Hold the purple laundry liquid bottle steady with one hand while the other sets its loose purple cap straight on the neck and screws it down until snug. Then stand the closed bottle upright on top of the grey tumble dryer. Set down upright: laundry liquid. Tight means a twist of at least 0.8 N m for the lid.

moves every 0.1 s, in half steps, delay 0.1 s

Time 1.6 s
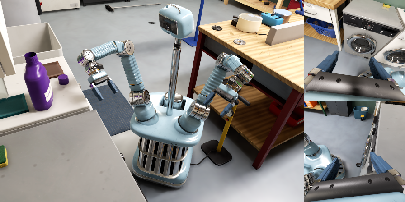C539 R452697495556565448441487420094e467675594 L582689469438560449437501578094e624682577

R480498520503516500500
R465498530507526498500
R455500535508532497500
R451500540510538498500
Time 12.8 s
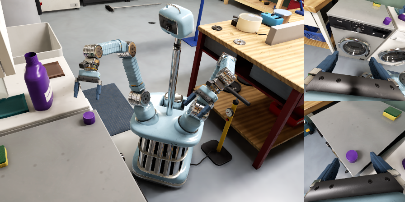C539 R428683473491566426400493506094e472671587 L550692468432560458448501586094e622678568

R495470506461510508500 L385510500499514501500
R493468507461510508500 L385510500499514501500
R492468509461512508500 L387510498499514501500
R492468509461512508500 L389510498500516503500
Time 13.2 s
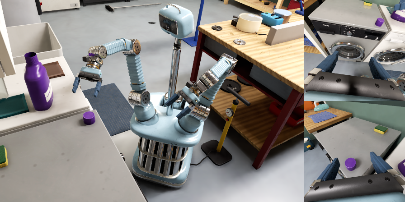C539 R426677474482544412402491516094e478673597 L527693467428560465457501590094e618673556

R495468509461512508500 L391510499500516503500
R495468509461510508500 L391508499500514503500
R495468512461510508500 L391508499499514501500
R494468510462512506500 L389508498497514503500
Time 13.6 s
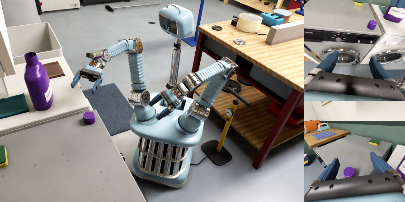C539 R424671476474518405404491525094e480676605 L504695467425560473466500594094e613671537

R494466513462512506500 L388510497499514504500
R494466513461512508500 L388510497500514503500
R495466514461510508500 L388508497500516503500e399524370
R494466516461512508500 L387508498500516503500e382524398
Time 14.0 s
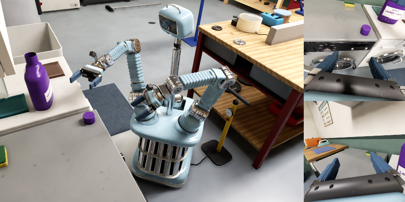C539 R423665477466495406406494534094e476679609 L484696466422559479474500597094e607672520

R489468522462516506500 L385510500499514504500e369526418
R481474531468522503490e463500478 L388510499497514503500e365534426
R470484543480530498500 L389510498499514501500
R460496550491536495482 L394510496499514501500
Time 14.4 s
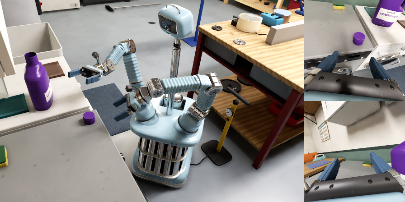C539 R418660483453472416413501549084e471682612 L458698465419558489486500599094e583677505

R454504555501538493500 L409510497499512501500
R451510555506538490492 L432508501499508501500
R452512557508538488500 L463502502500504503500
R452514557509540487492 L489502501
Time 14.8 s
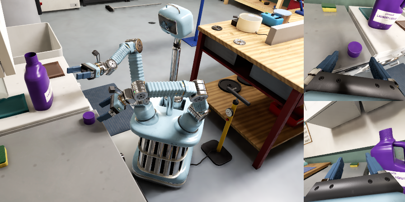C539 R408662494431477431429504570067e483679611 L443699465419558494492500600094e568682499

R455512556509538487500
R455512556511538488492 L506502500499500501500
R454514558511538488500
R454514558509538487492
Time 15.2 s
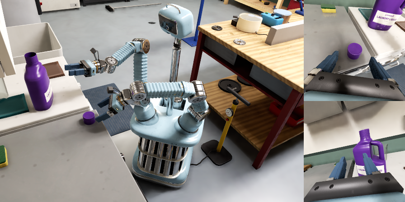C539 R399665503416487447446503584051e491676608 L443699465418558494492500600094e568682499

R455514559509538487500
R459514555509536490496 L504500504
R466512547508532491500
R474508538505526494500
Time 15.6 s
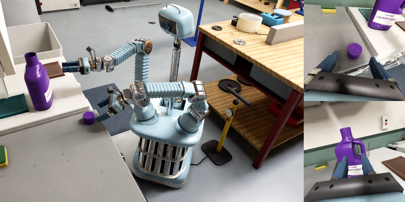C539 R389668515404498471471501596039e495673601 L443699465418557494492500600094e568682499

R487504523504516496500
R498500509501506499500
R503498503
hold
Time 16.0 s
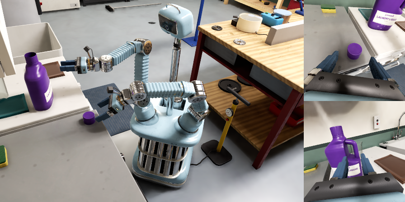C539 R387668517402500478478500598039e494673599 L443699465418557494492500600094e568682499

hold
hold
hold
L507502504
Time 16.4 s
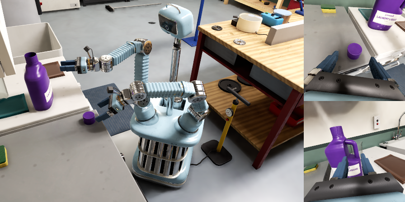C539 R387668517402500478478500598039e494673599 L443699465418557494492500600094e568682499

R503496503
hold
hold
hold
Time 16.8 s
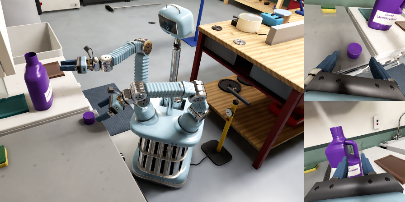C539 R387668517402500478478500598039e494673599 L443699465418557494492500600094e568682499

L490512502500500500496
L475522501500500500491
L459532501
L453534501499500501496
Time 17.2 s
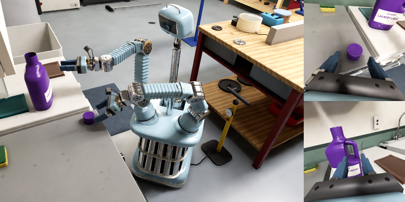C539 R387668517402500478478500598039e494673599 L438703464419558494492500600085e564684499

L459530501
L469526499
L480518501
L489512501
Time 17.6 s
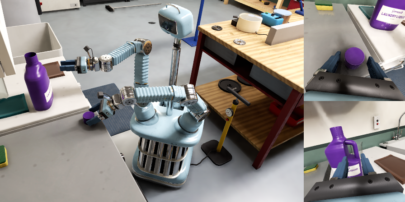C539 R387668517402500478478500598039e494673599 L431708464418558494492500600081e558687498

L496506504
hold
hold
L506500502500500500460
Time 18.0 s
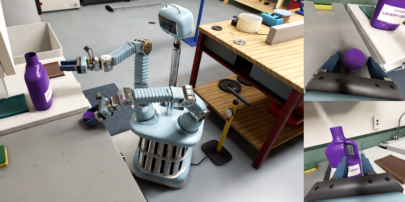C539 R387668517402500478478500598039e494673599 L429709464418557493492500600081e555689498

L506500502500500500460
L504502504500500500460
L504502504501500501460
L504502504501500501490
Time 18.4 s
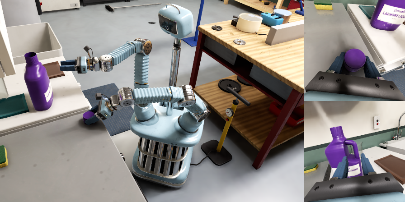C539 R387668517402500478478500598039e494673599 L429709464418558494492500600057e555689498

L504502504500500500490
L504502504500500500490
hold
hold
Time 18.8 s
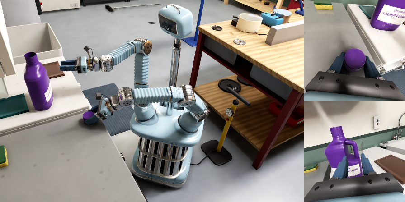C539 R387668517402500478478500598039e494673599 L429709464418558494492500600057e555689498

hold
hold
R489500501 L510496504
R472500499 L517488505
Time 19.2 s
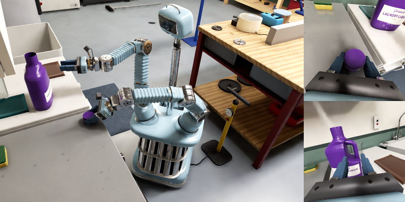C539 R387668517402500478478500598039e494673599 L429708464418558494492500600057e555689498

R452502494 L527472506
R439500494 L537458506499500501500
R430500491 L554444505
R429500490 L571442504
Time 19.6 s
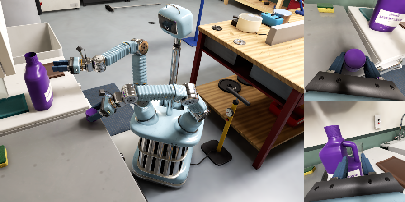C539 R374668515402500478478500598039e487671594 L436701464418557493492500600057e561685499

R428500487 L589450502500498500500
R431500487 L600464498500496500500e550490491
R444498490 L606478495500496500500
R457498491 L610484494500496500500
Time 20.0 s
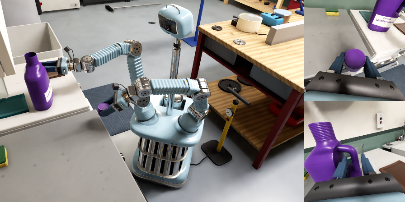C539 R360669512402500478478500598039e477671587 L454693464418557491489500599057e578679502

R471498496 L612486495500496500500
R480498498 L613486496501496499500
R492498500 L610486496501496499500
R499498501500498500461 L610488496500496500500
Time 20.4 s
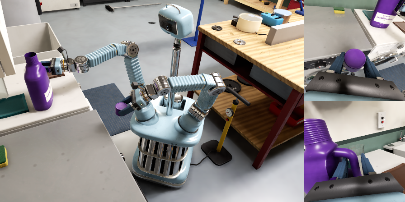C539 R355668511402500478478500598039e474671584 L475690463419557489486500599057e596674510

L612488495500496500500
L609488495500496500500
L593490495
L572492497500498500500
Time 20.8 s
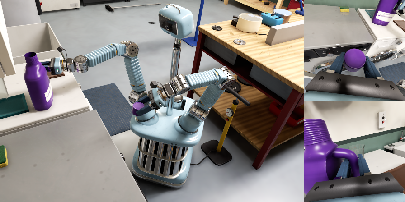C539 R355668511403500477477500597026e474671584 L494687461419557486483501599057e608672521

L541498499
L520500502
hold
hold
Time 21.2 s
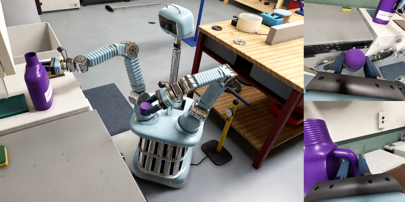C539 R355668511403500477477500597026e474671584 L499687461419557486483500599057e610672524

hold
R504492501
R506482502
R512466505
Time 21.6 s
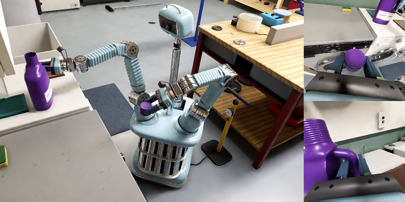C539 R355668511403501477477499597026e474671584 L499687461419557486483500599057e610672524

R520450510
R531444514
R531450514
R522468509
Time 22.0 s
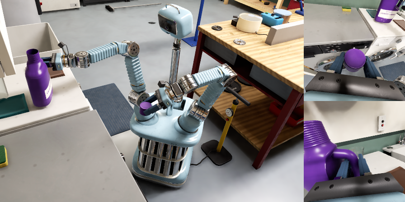C539 R359661513403501477477496597026e476671586 L499687461419557486483500599057e610672525

hold
hold
R503492503
hold
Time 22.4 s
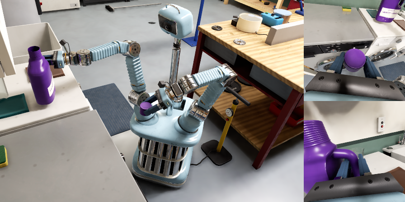C539 R359660513403501477477497597026e477671586 L499687461419557486483500599057e610672524

R517490499492498500500 L517502505
R539488492487492499500 L532500507500498500500
R567486482484482497500 L550498510500496500500
R592484475483474495500e516500512 L567496515500496500500
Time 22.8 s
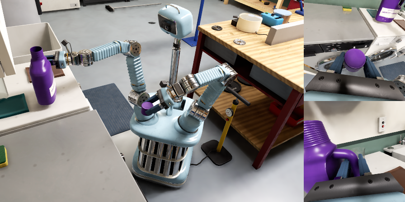C539 R363660512403501474474498597026e478671588 L501686462419557485482500598057e611672526

R606486471481468494500e522500517 L578496518500496500500
R611486468483466495500 L580496518500494500500
R611488468487464496500 L578498518501494499500
R610492470491464498500 L576498517501494499500
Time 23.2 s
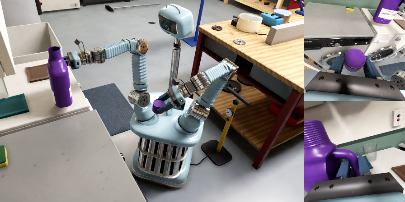C539 R384658505411501454454506588026e488672597 L515685464420556482478501598057e615671538

R613492469491462498500 L578496518
R614490468491462498500 L578496518500496500500
R616490466493460496500 L578498518500494500500
R617490468493460496500 L578498518501494499500
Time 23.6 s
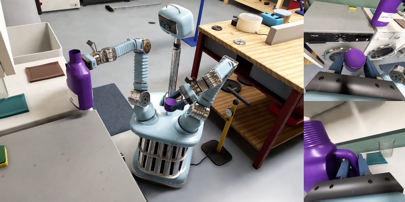C539 R408659498428501430431506572026e492678610 L532683468420556479474500597057e619673553

R617490468493460496500 L578496518500494497500e492500509
R616490469493460496500 L576496517500494497500
R619490469493460496500 L577496515500494500500
R619490469494460495500 L576498517500494500500
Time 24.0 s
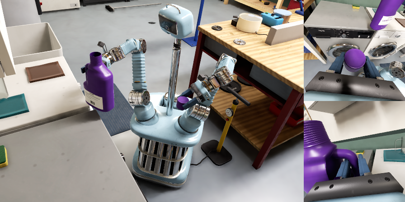C539 R430659492450501414414506550026e484684619 L546682471421557475470500595057e619675562

R620492468494460495500 L577498515501494499500
R620494468494460495500 L577496515501494499500
R619494469495462493500 L576496517501494499500
R620494470497460495500 L578496518
